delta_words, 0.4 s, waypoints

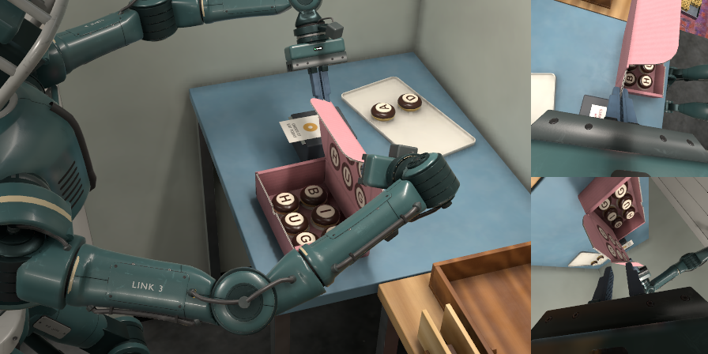R 171 809 967, -22 58 79, -96 -27 -7, 23. L 103 876 1256, 16 82 -55, -96 0 -28, 2. Base. Camera 1877, -1 65 76, 100 1 0

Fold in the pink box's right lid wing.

R right 18 down 22 near 5 tipnear 14 ccw 14 tipright 19 L right 0 tipaway 0 open 1 B500500500
